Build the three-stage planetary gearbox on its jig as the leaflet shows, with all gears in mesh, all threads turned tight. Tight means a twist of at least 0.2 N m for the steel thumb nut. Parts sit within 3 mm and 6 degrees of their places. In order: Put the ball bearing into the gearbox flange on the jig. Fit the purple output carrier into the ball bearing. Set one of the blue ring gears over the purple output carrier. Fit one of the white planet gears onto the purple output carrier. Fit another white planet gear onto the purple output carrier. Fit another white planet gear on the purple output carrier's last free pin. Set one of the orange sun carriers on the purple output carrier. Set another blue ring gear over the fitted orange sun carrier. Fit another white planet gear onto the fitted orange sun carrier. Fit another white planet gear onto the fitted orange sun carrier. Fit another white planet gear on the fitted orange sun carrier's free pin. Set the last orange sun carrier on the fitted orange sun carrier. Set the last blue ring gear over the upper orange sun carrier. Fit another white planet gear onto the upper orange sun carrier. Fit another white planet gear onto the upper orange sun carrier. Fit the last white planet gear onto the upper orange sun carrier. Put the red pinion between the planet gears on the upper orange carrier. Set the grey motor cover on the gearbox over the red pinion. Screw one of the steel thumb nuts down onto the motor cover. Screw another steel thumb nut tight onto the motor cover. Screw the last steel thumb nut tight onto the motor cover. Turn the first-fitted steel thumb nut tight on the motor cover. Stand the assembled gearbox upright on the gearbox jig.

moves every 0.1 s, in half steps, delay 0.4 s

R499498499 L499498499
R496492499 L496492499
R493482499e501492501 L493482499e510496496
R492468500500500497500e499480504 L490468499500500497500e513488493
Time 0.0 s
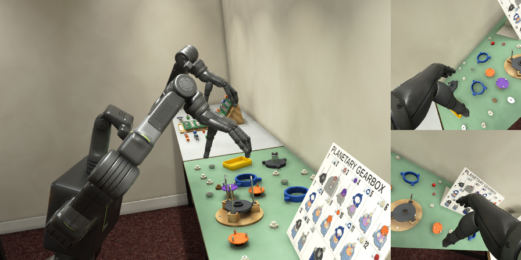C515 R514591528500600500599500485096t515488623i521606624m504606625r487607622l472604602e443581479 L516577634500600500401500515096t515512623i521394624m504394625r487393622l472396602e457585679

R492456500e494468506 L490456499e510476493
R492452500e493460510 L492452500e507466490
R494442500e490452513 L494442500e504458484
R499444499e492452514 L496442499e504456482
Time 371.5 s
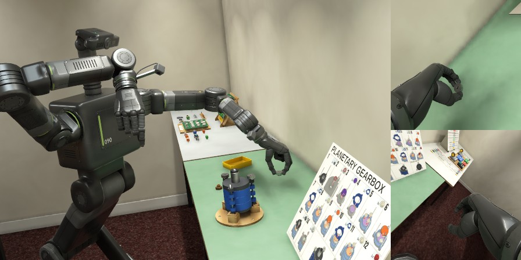C515 R457570514500600500521500402022t515522624i515572626m506544574r490540566l478539559e381524502 L562640609500600500401500514019t515471624i524437625m506437625r490457556l478458551e514581688

L429438415501496499500e508474411
L428438417e501474407
L429440418500496500500e495474404
L430442417500496500500e490472404
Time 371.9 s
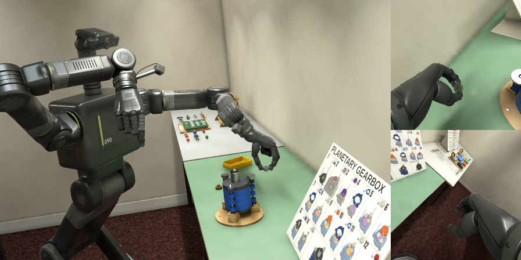C515 R457570514500600500521500402022t515522624i515572626m506544574r490540566l478539559e382524502 L548628592500600500401500512019t515471624i524437625m506437625r490457556l478458551e517577674

L428450414e481474393
L426460412500498500500e474478394
L430494419500498500500e470492402
L441528432500498500500e472492423
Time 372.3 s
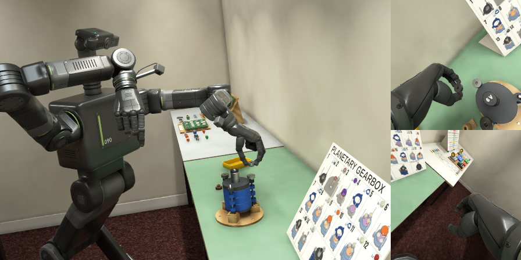C515 R457570514500600500521500402022t515522624i515572626m506544574r490540566l478539559e381524502 L534615575501600500400501509019t515471624i524437625m506437625r490457556l478458551e518572656

L464548460e481502454
L483550483e491514480
L496536499
L499520504
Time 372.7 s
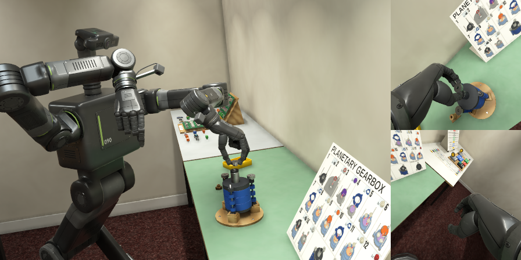C515 R457570514500600500521500402022t515522624i515572626m506544574r490540566l478539559e381524502 L519609557501600501400501507019t515471624i524437625m506437625r490457556l478458551e513568635

hold
hold
hold
hold
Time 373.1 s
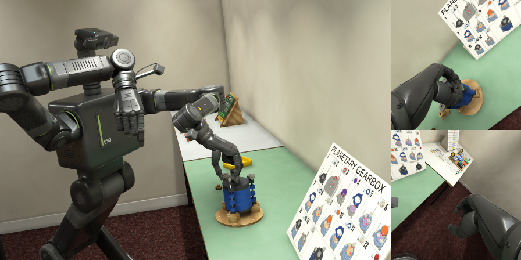C515 R457570514500600500521500402022t515522624i515572626m506544574r490540566l478539559e382524502 L514618551501600501400501507019t515471624i524437625m506437625r490457556l478458551e510569629

hold
hold
hold
L502498504
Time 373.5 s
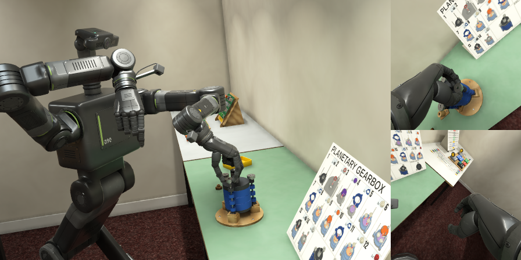C515 R457570514500600500521500402022t515522624i515572626m506544574r490540566l478539559e381524502 L514619551501600501400501507019t515471624i524437625m506437625r490457556l478458551e510570629

hold
hold
hold
hold
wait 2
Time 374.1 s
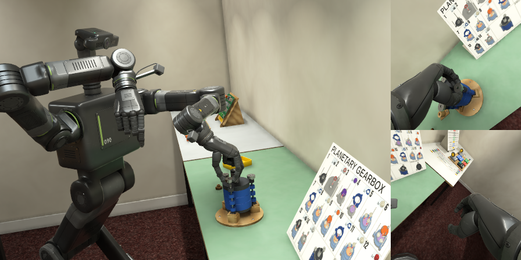C515 R457570514500600500521500402022t515522624i515572626m506544574r490540566l478539559e381524502 L514619552501600501400501507019t515471624i524437625m506437625r490457556l478458551e510570630

L500498503501500499500
L501500501
L501502501500500497500
L501504501
L500504503
L500506503
L499508504
L500508503
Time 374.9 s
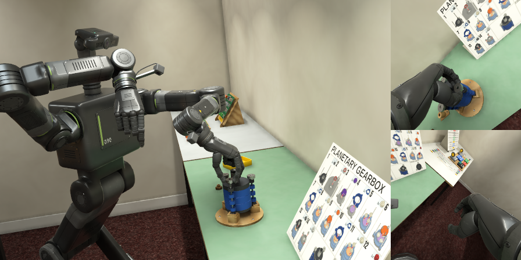C515 R457570514500600500521500402022t515522624i515572626m506544574r490540566l478539559e381524502 L515620552502600502400502507019t515471624i524437625m506437625r490457556l478458551e510570629

L500506503
L499504501
hold
hold
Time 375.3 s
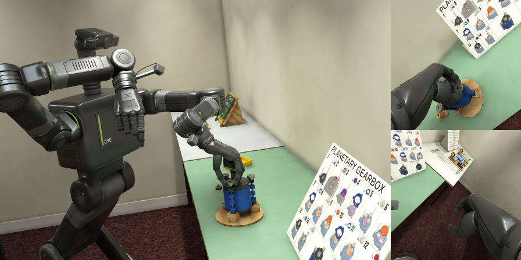C515 R457570514500600500521500402022t515522624i515572626m506544574r490540566l478539559e381524502 L515622552502600502400502507019t515471624i524437625m506437625r490457556l478458551e510571629

L501498501497516503500
L501498501497534506500
L501498501499554504500
L501498501499570501500t501490497i499506498m500504498e522494560
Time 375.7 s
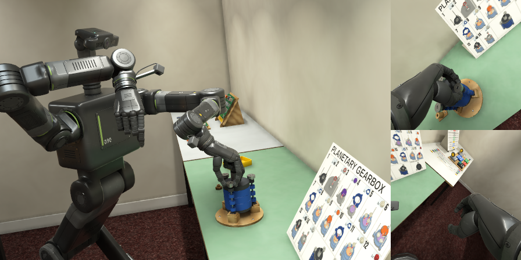C515 R457570514500600500521500402022t515522624i515572626m506544574r490540566l478539559e381524502 L515623551503600502400502507019t515471624i524437625m506438625r490457556l478458551e510572629

L500498503499590501500
L499498501499600501500t501491498i499504499m500502499
L499498501500604500500t501490498e514504566
L497498503499604499500t501489497i499506499m500504499e510494554
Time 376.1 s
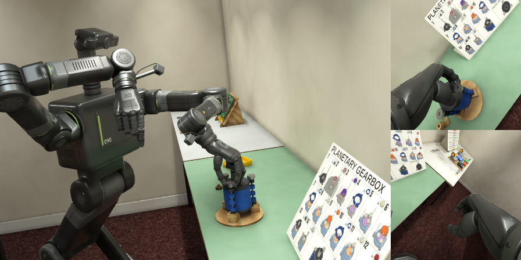C515 R457570514500600500521500402022t515522624i515572626m506544574r490540566l478539559e381524502 L515623551500600501406500533019t515471624i524437625m506438625r490457556l478458551e512572635

L497498503497598500500t501488497i499507498
L499498501499592501500
L499498501499588501500t500489497m500505498
L499498501499588499500
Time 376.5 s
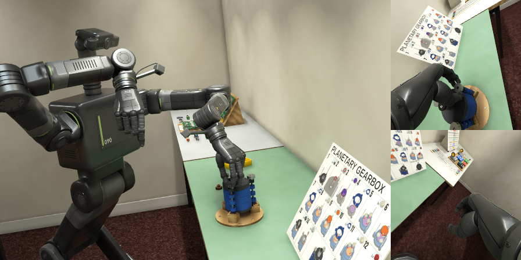C515 R457570514500600500521500402022t515522624i515572626m506544574r490540566l478539559e381524502 L515623551500600501448499586019t516471624i524436626m506437625r490457556l478458551e516572649

L497498503499588499500
L497498503500596500500
L497498503500604500500e479514418
L497498503500608500500
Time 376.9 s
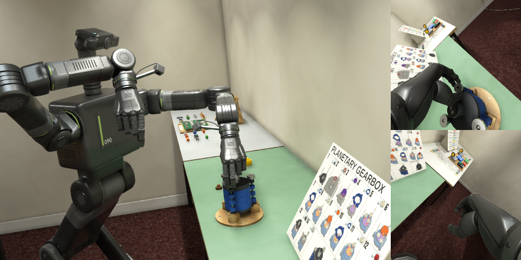C515 R457570514500600500521500402022t515522624i515572626m506544574r490540566l478539559e381524502 L515623551500600500509500600019t516470624i524436626m506438625r490457556l478458551e517574653

L497498503500608500500e457484383
L497498503500600500500
L499498504500588500500
L499498504500556500500
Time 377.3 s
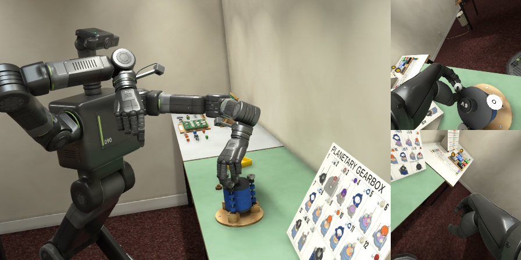C515 R457570514500600500521500402022t515522624i515572626m506544574r490540566l478539559e381524502 L515623551500600501569500572019t516470624i524436626m506437625r490457556l478458551e514579642

L499496504500524497500
L500498506
hold
hold
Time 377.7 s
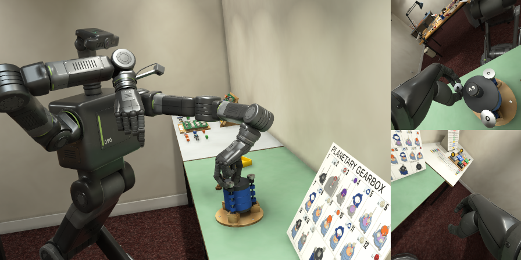C515 R457570514500600500521500402022t515522624i515572626m506544574r490540566l478539559e381524502 L515623551499600500599501516019t515471624i524437625m506438625r490457556l478458551e504576619

L500498506501484499500t500493498i499503499m500502499
L500498506501464499500t500499500i500501500m500501500e535506550
L502498504500434500500t500501500i500499500m500499500
L502498504500412500500t501501500i500498500m500498500
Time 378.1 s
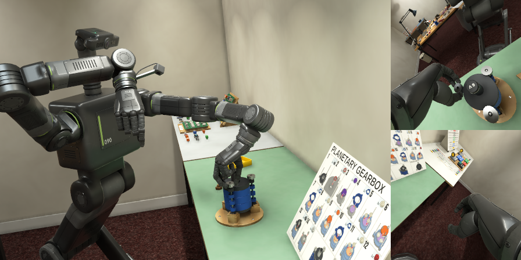C515 R457570514500600500521500402022t515522624i515572626m506544574r490540566l478539559e381524502 L515623551500600500599500510019t515471624i524437625m506438625r490457556l478458551e501575615

L502498504499396499500t501502500i500497500m500498500e551508621
L500498503499390499500t501502500i500497500m500498500
L500496503497392500500e529472597
L499496501497402500500
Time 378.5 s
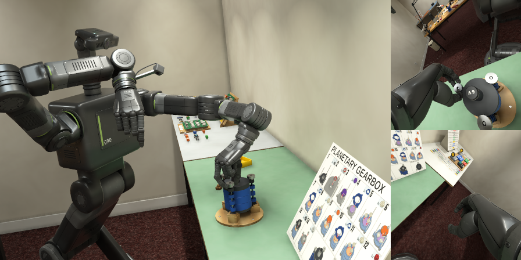C515 R457570514500600500521500402022t515522624i515572626m506544574r490540566l478539559e381524502 L515623551500600501591500541022t514473624i524436626m506437625r490457556l478458551e507576625

L500498503497410500500
L500498503497416500500e505450530
L500498503497418500500m500499500e502460513
L499496501499420499500m500498500r500501504l501502503e500492500
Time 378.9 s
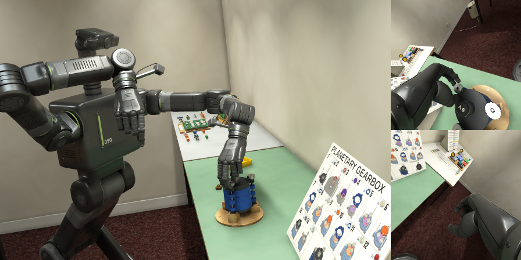C515 R457570514500600500521500402022t515522624i515572626m506544574r490540566l478539559e381524502 L515623551500600501541499591025t514474624i524433625m506434625r490457556l478458551e516575646

L499498501500412500500l501502506e498520484
L500498500500402500500t500499500r500502507
L500498500500392500500l500500502
L500496500500388500500r500501505l500500502
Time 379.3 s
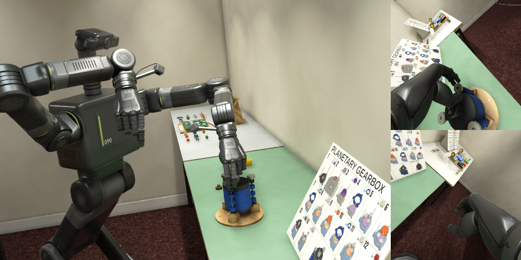C515 R457570514500600500521500402022t515522624i515572626m506544574r490540566l478539559e381524502 L515623551500600500484500599027t515475624i524433625m506434625r490457556l478459551e517566653

L499496501500388500500r500500502e476494413
L500498503501398499500r500500502
L500498503501424499500l500500502
L497498503501460499500
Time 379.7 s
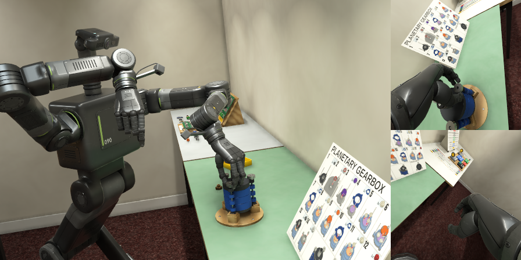C515 R457570514500600500521500402022t515522624i515572626m506544574r490540566l478539559e381524502 L515623551499600500425499566027t515474624i524433625m506432625r490460563l479460556e516569647

L499498504
hold
hold
hold
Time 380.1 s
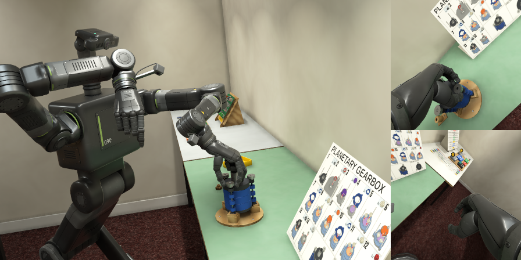C515 R457570514500600500521500402022t515522624i515572626m506544574r490540566l478539559e381524502 L515623551500600499401500511027t515474624i524433625m506432625r490460566l478461559e511569632

hold
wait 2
L499498501500502500500t500497500i500503500m500503500
L499498501500504500500t500495500i500505500m500505500
L499498501500506500500t500499500i500505500m500505500
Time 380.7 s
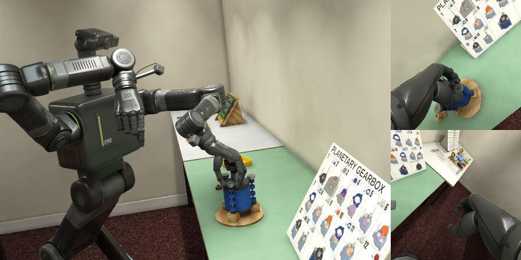C515 R457570514500600500521500402022t515522624i515572626m506544574r490540566l478539559e381524502 L515623551500600500400500509027t515474624i524433625m506432625r490460566l478461559e511569630

L500498503500510500500i500506500m500505500
L500498503500516500500t500498500i500502500m500501500
L500498503499524501500t500493499i499502499m500502499
L499498501499546501500t501488497i499503498m500503498r500500497l501500498e515494539
L499498501500568500500t501486496i499505498m500505498
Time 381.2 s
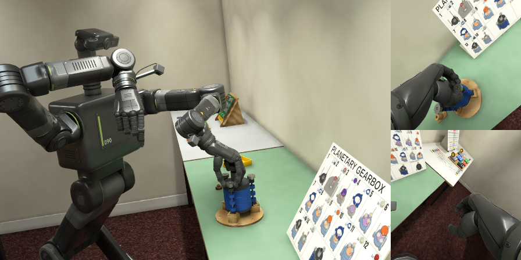C515 R457570514500600500521500402022t515522624i515572626m506544574r490540566l478539559e381524502 L515623551500600500401500511022t515473625i524436626m506436626r490460566l478461559e511569630

L500498503500588500500r500500497l501500497
L500498503499598501500t500488497i499506499m500506498r500500497e520504575
L500498503497602500500r500500497l501500498
L499498501497602500500t499488497r500500497l500500498e510498554
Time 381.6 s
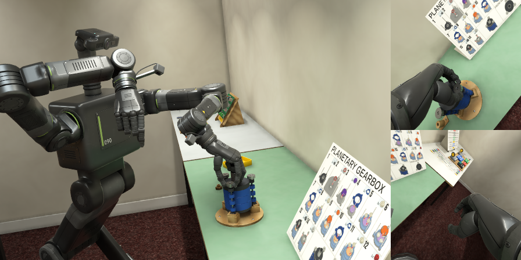C515 R457570514500600500521500402022t515522624i515572626m506544574r490540566l478539559e381524502 L515623551500600500404499529020t515472625i524438625m506437625r490460565l479461559e513568635

L499498501497596500500
L500496503499588501500i499506498r500500497l500500498
L500498503499584501500
L499498501500584500500r500499498l500499498e497526486
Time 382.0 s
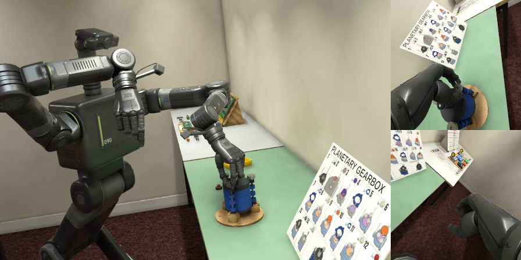C515 R457570514500600500521500402022t515522624i515572626m506544574r490540566l478539559e381524502 L515623551500600501442499581019t516471624i524437626m507437625r490460561l479461556e516569649

L499498501499586499500
L499498501500592500500e489524445
L499498501500600500500t499488497r499499499l500499499
L499498501500606500500
